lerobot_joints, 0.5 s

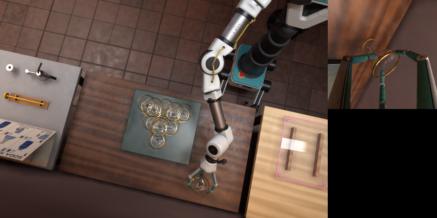R joints 66 25 -94 56 38 -37 63, 877 -208 93, 67 0 -74, 74 -1 67, 70, tips 0 -27 200, 42 25 200, -42 24 199. Torso joints 442. Base. Camera 780 -413 1517, -16 -5 -99, -28 96 -1
{"j1.pos": 66.3, "j2.pos": 24.6, "j3.pos": -94.4, "j4.pos": 56.5, "j5.pos": 37.9, "j6.pos": -36.8, "j7.pos": 62.6, "grip.pos": 40, "thumb_x.pos": 0.0, "thumb_y.pos": -27.2, "thumb_z.pos": 199.8, "index_x.pos": 41.7, "index_y.pos": 24.9, "index_z.pos": 199.6, "middle_x.pos": -42.0, "middle_y.pos": 24.1, "middle_z.pos": 199.5, "t1.pos": 441.7, "forward.pos": 0.0, "left.pos": 0.0, "turn_left.pos": 0.0}

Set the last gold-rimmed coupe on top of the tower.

{"j1.pos": 70.7, "j2.pos": 31.7, "j3.pos": -92.1, "j4.pos": 70.6, "j5.pos": 38.5, "j6.pos": -46.4, "j7.pos": 64.2, "grip.pos": 32, "thumb_x.pos": 0.0, "thumb_y.pos": -26.2, "thumb_z.pos": 199.6, "index_x.pos": 34.5, "index_y.pos": 23.8, "index_z.pos": 198.9, "middle_x.pos": -34.8, "middle_y.pos": 21.9, "middle_z.pos": 199.4, "t1.pos": 442.6, "forward.pos": 0.0, "left.pos": 0.0, "turn_left.pos": 0.0}
